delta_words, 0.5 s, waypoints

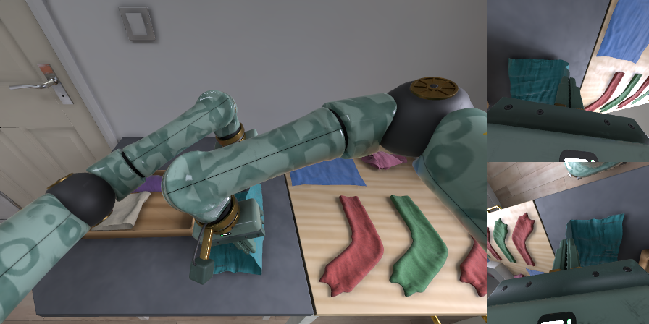R 11 390 179, 37 93 2, -93 37 -1, 2. L 24 390 391, 38 92 3, 92 -38 -1, 2. Base. Head 0 42. Camera 501, 0 67 74, 100 0 0

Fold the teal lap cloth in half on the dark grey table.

R left 40 down 16 tipaway 0 close 1 L left 41 down 16 tipaway 0 close 2 B500500500
